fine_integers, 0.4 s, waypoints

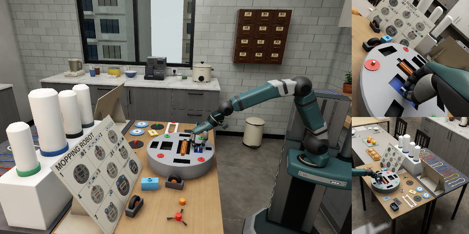R 356 -545 946, 7 -1 -100, 38 -92 4, 9, tips 15 34 124, 23 59 125, 6 58 124. Base. Camera 1296 -241 1495, -84 -39 -37, -43 90 2
35572,-54458,94589,30529,6117,1011,933,1473,3438,12408,2335,5894,12472,572,5848,12420,0,0,0

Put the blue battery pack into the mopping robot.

33323,-55971,97063,30470,6103,624,6908,1470,339,12416,2340,8922,12578,576,9674,12384,-18,0,0
